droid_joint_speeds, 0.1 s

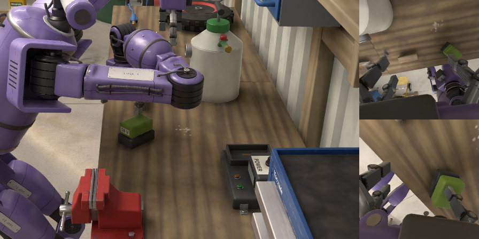R joints 114 35 -66 136 -87 98 -97, 307 65 81, 0 0 -100, 68 -74 0, 128. L joints 137 84 -70 118 120 -103 69, 460 162 285, 0 0 -100, 0 -100 0, 128. Torso joints 368. Camera 334 -1694 957, 8 88 -46, 100 -7 3

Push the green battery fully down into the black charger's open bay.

[0.00, 0.00, 0.00, 0.00, 0.00, 0.00, 0.00, 0.00, 0.00, 0.00, 0.00, 0.00, 0.00, 0.00, 0.00, 0.00, 0.000]
